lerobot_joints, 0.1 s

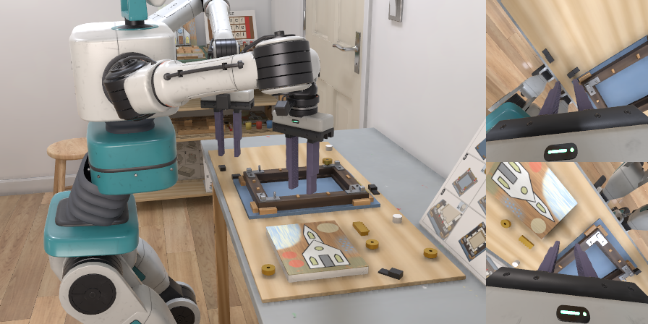R joints 108 45 -110 118 -82 78 35, 396 -175 870, 1 1 -100, -57 82 0, 38. L joints 120 31 -117 135 -78 65 157, 289 108 869, 0 -1 -100, 88 -47 0, 32. Torso joints 297. Base. Camera 18 -1316 1350, 20 92 -33, 98 -22 -3
{"right_j1.pos": 108.1, "right_j2.pos": 44.8, "right_j3.pos": -109.9, "right_j4.pos": 117.7, "right_j5.pos": -82.1, "right_j6.pos": 77.6, "right_j7.pos": 34.9, "right_grip.pos": 30, "left_j1.pos": 119.9, "left_j2.pos": 30.7, "left_j3.pos": -117.4, "left_j4.pos": 134.6, "left_j5.pos": -78.5, "left_j6.pos": 64.5, "left_j7.pos": 157.0, "left_grip.pos": 25, "t1.pos": 297.1, "forward.pos": 0.0, "left.pos": 0.0, "turn_left.pos": 0.0}

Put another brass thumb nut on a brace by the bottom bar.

{"right_j1.pos": 109.8, "right_j2.pos": 55.1, "right_j3.pos": -111.2, "right_j4.pos": 125.0, "right_j5.pos": -83.5, "right_j6.pos": 80.0, "right_j7.pos": 6.7, "right_grip.pos": 30, "left_j1.pos": 120.1, "left_j2.pos": 30.7, "left_j3.pos": -117.3, "left_j4.pos": 134.6, "left_j5.pos": -78.2, "left_j6.pos": 64.7, "left_j7.pos": 157.0, "left_grip.pos": 25, "t1.pos": 295.9, "forward.pos": -0.2, "left.pos": 0.0, "turn_left.pos": 0.0}
